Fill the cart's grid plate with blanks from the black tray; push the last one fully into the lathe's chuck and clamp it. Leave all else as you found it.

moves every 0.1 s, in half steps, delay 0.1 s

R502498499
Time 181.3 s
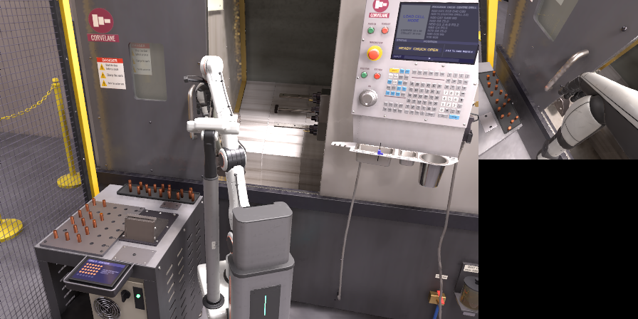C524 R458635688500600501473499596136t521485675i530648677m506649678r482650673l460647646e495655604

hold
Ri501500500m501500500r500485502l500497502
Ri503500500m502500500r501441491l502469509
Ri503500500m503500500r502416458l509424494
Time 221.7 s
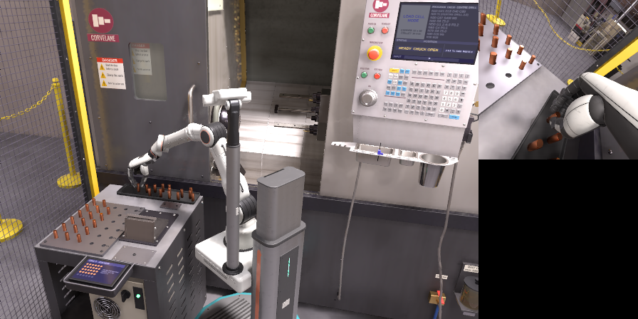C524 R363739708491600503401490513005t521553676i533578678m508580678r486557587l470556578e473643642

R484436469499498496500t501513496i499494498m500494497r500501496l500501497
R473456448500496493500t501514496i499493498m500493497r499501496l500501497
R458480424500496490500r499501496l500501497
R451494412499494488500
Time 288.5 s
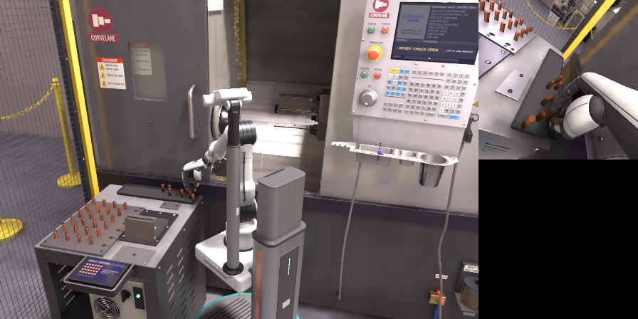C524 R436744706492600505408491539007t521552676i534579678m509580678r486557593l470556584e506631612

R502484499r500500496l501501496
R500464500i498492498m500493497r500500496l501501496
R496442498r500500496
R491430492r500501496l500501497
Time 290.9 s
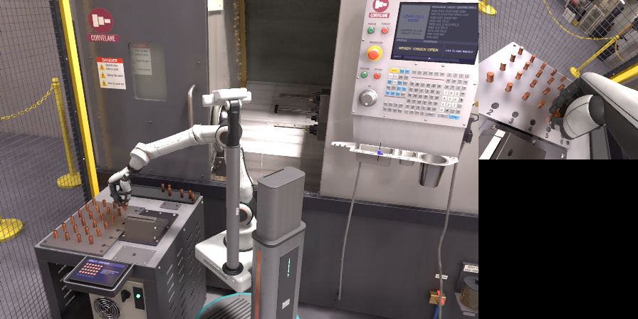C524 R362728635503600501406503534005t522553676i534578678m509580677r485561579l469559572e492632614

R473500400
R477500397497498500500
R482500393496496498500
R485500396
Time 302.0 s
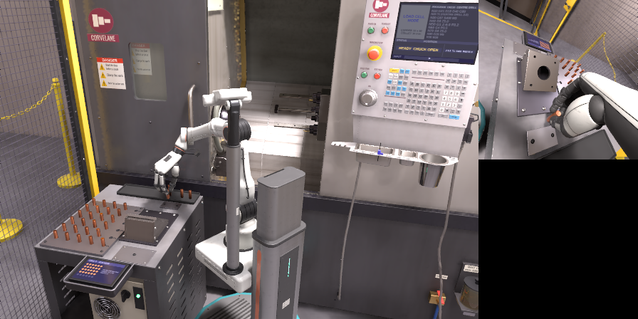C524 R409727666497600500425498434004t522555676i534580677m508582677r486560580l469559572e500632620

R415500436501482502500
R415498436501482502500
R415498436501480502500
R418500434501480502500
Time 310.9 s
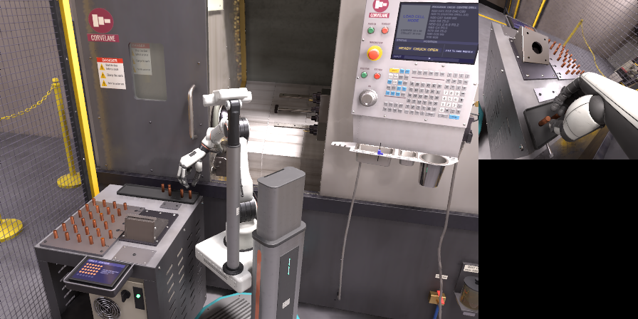C524 R436735699491600497411491454018t521547676i534586678m509586678r486557594l470555585e499634631

R504538492
R504534495
R503528498t500502501i500496500m500497500
R502516499t500504501i500494500m500495500
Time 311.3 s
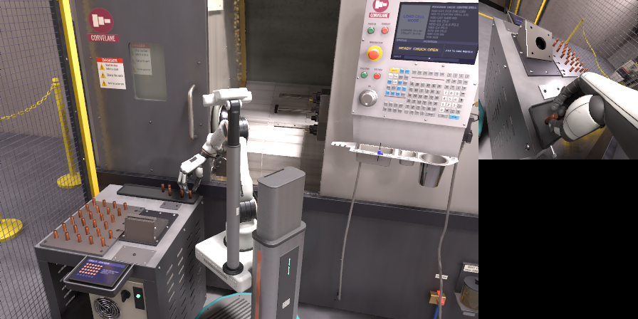C524 R436743698491600497411491454018t521547676i534586678m509586678r486557594l470555585e499634633

R500506500t500504500i500494500m500495500
Rt500506500i500494500m500495500
Rt500506500i500494500m500494500
Rt500501499i499498499m500499499
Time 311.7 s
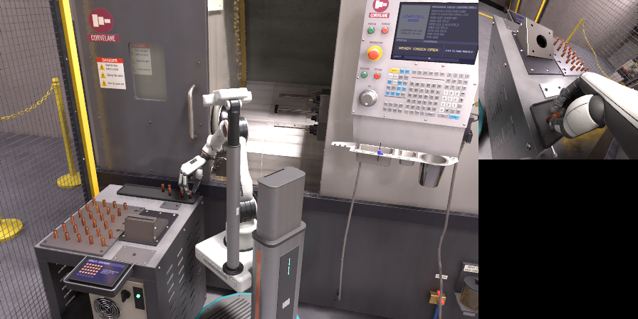C524 R436744698491600497411491455008t521551677i534580679m509581679r486557594l470555585e498634634

R502500499t501506497i499497498m499497498r500501498l500501499
Rt501513495i498495497m499495496r500500496l501500496
R502496499t502516495i498493498m499493497r500500496l501501496
R502482499t501510497i499495498m500495498r500500496l501501496
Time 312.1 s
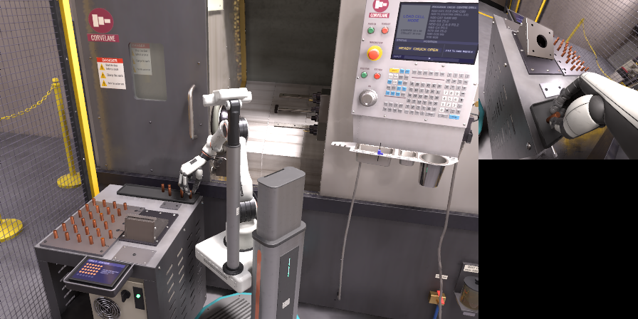C524 R436744698491600497411491454005t521552676i534578678m509580677r486557591l470556582e498634634

R502462499r500500496l501501496
R498440497i499495498r500500496
R490426490500498500500t501510497r499501496l500501497
R474430472502494499500t501512496i499494498m500494497r499501496l500501497
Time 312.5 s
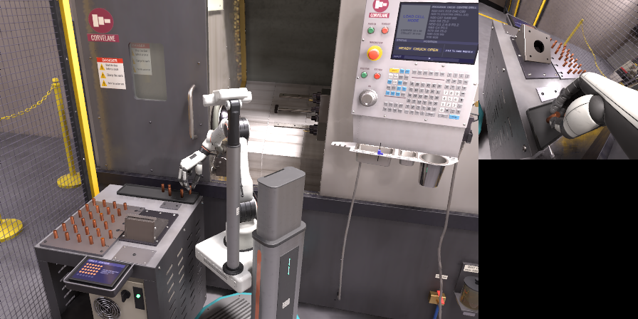C524 R436735698491600497411491454005t521553676i534578678m509580678r487557586l471557578e499633631

R455444454502490499500t501513496i498493498r499501496l500501497
R439462436502488496500t501514496m499493497r500501496l500501497
R429474426502486496500m499493497
R427480422502484499500r500502498l500501498
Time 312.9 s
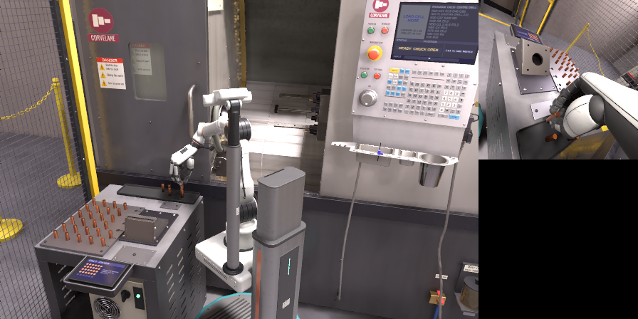C524 R425724687494600499415494448005t521553676i534578678m509580678r486558581l469558574e501632623

R427480422502484499500
R428480424502486499500
R424478422502486499500r499502499
R425478424500484500500
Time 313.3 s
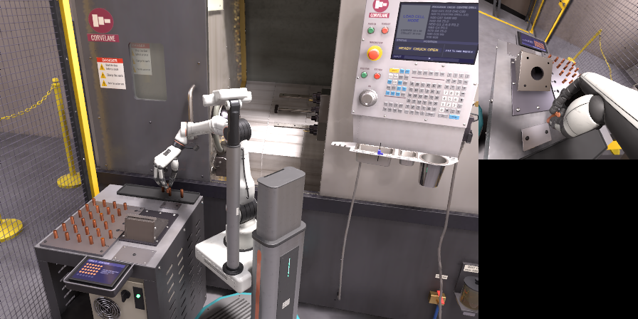C524 R409720670497600501422498438005t521553676i533578678m508580678r486560580l469559572e500632619

R425480424501484502500
R425482424503486500500
R427480422502486499500
R424480422500484500500
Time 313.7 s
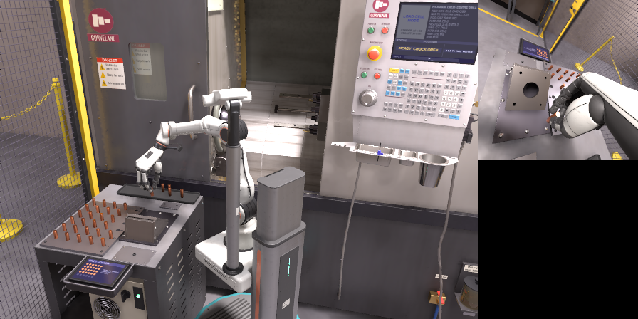C524 R392716653499600503429502429005t521553676i533578678m508580678r485561579l469559572e496632620

R424484422501484502500
R426492421501484502500
R427502420502484499500
R430516420502482499500
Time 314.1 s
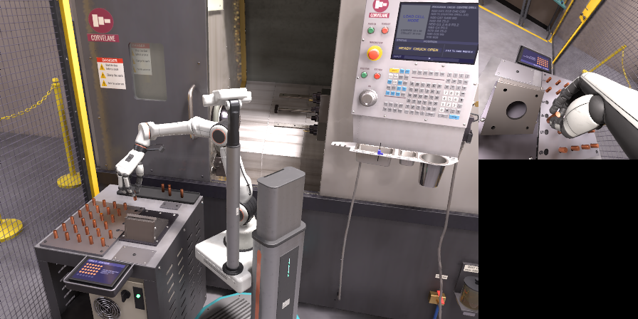C524 R376714635501600505439504421005t521553676i533578678m508580678r485561579l469559572e486634621

R435530424500482500500
R446550431501484502500
R460568443503486500500
R478578461500488500500t500513495
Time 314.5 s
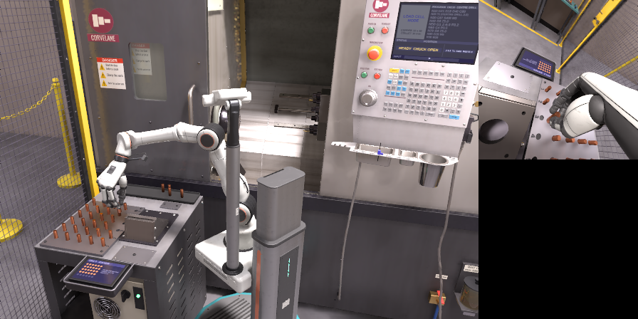C524 R362722619503600507450508414005t521553676i533578678m508580678r485561579l469559572e473638621

R490578480
R498564494498498504500
R502546499
R501520502
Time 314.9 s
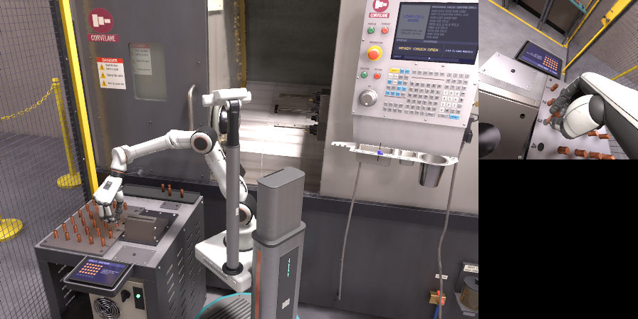C524 R360738615503600508454508412005t521553676i533578678m508580678r485561579l469559572e465642621

hold
hold
R503498500
hold
R503498500
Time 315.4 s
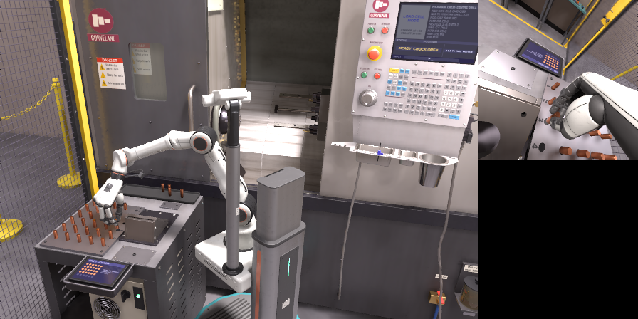C524 R359739615502600507453508412005t521553676i533578678m508580678r485561579l469559572e465642621

hold
R506498501
hold
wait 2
R501504502
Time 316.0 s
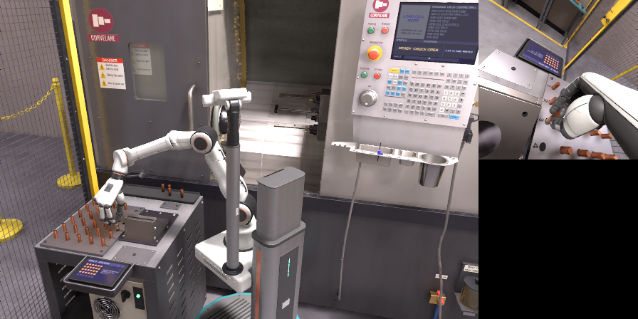C524 R360739615502600507453508412005t521553676i533578678m508580678r485561579l469559572e465642621

R502510503499500498500
R504510502
R502508499
R500506497
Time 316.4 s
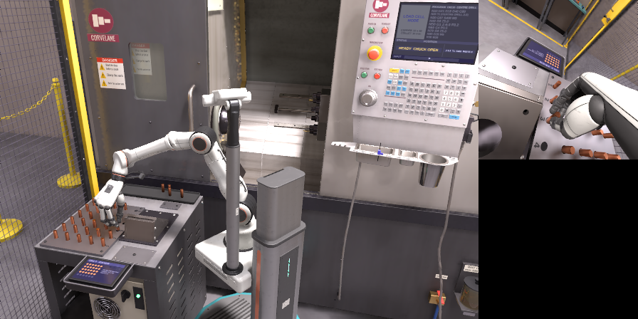C524 R360742616503600507454508412005t521553676i533578678m508580678r485561579l469559572e464642621

R500504497498500501500
R504504502494500505500
R506506508486500508500
R510508513480500510500
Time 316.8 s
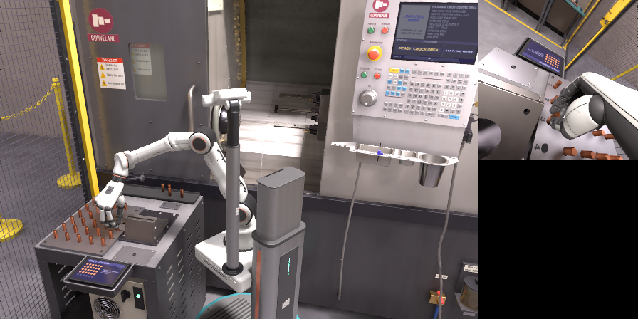C524 R360743615501600504454504412005t521553676i533578678m508580678r485561579l469559572e464642622

R509510516478500511500
R507506510486500508500
Rt500513496
hold
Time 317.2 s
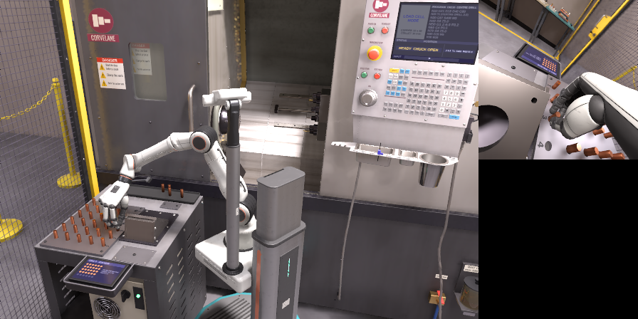C524 R360745617495599491454490412005t521553676i533578678m508580678r485561579l469559572e464643625

hold
R503500500t500510497i499495498m500495498
Rt500503499i500498499m500498499
Rt500499500i500501500m500501500
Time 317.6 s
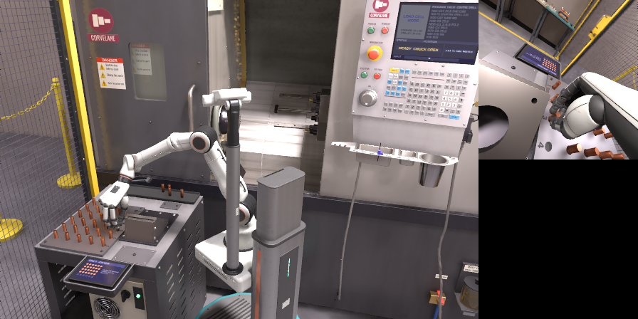C524 R360745617495600491454490412005t520553676i533578678m508580678r485561579l469559572e464643625

R503496500t500499500i500502500
R503484500t500498500i500502500m500502500
R503466500t500498500i500503500m500503500
R502446503500502500500t500496500i499504500m500504500
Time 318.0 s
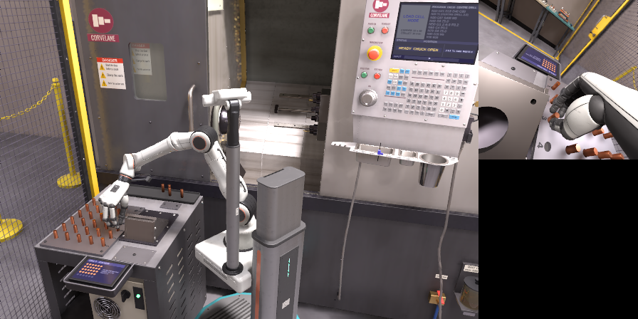C524 R360743617495600491454490412010t520550676i534580678m508582678r485561579l469559572e465643625

R503438508500504500500t500497500i500504500r500499501l500499501
R506450521500506500500t501499500i500504500m500502500r500498506l501498505
R509472536500508500500t501500500r500498505l500498504
R518488557500514500500r500498509l501498507
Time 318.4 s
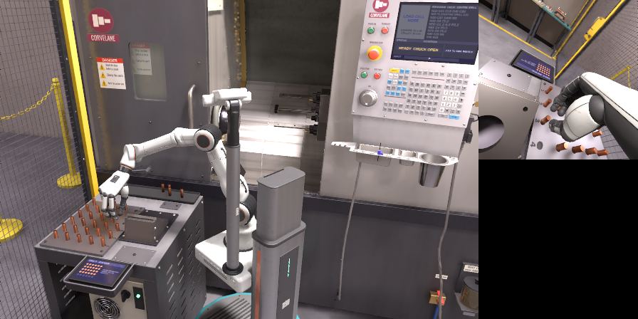C524 R361732620494599492451490414017t521547676i533585678m508586678r486559583l469558575e469640624

R530496573500520500500
R544498585500526500500r500499506l501500504
R555498586502528499500l501500502
R566498588502528499500r500500503l501500502
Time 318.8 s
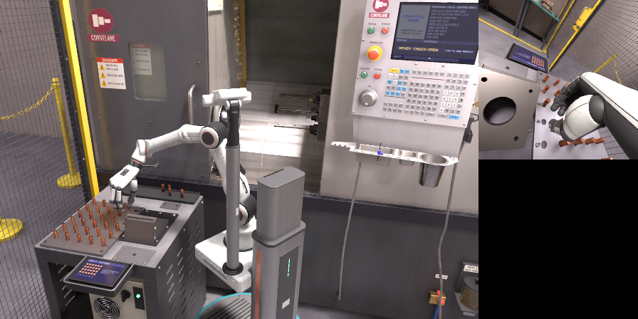C524 R368732637493599492437490423017t521547676i533586678m508586678r486557591l469556581e475638627

R568498584502526499500l500500502
R568498581502526499500l500500502
R572498579502526499500
R574498579503526498500l501499501
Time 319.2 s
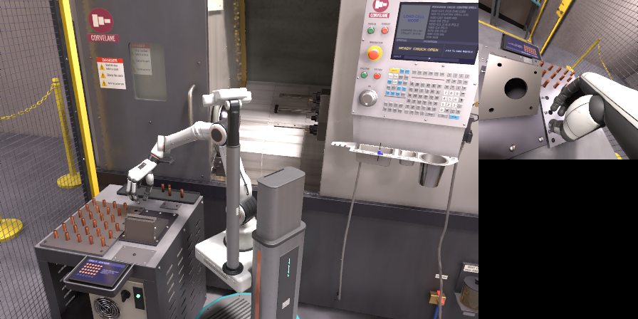C524 R382732655491599494423489438017t521547676i533586678m508586678r486557593l469556584e486635626

R576500581503528498500
R573500578503528498500
R574498579503526498500
R572498579500526497500
